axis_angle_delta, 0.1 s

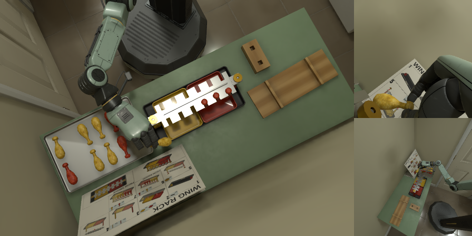R 588 432 1033, 29 56 -78, 8 80 60, 5, tips 21 38 148, 23 72 150, 8 54 76, -13 51 67. Base. Camera 564 535 2028, -9 -8 -99, -56 83 -1

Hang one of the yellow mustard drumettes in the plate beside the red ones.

position: -2.9 3.2 0.2; rotation: -0.32 -0.54 0.78 16.8; gripper: 0.0; thumb: 0.2 1.7 -0.5; index: 0.2 -1.6 -0.6; middle: 0.0 0.0 0.0; ring: 0.0 0.0 0.0
base: 0.0 0.0 0.0
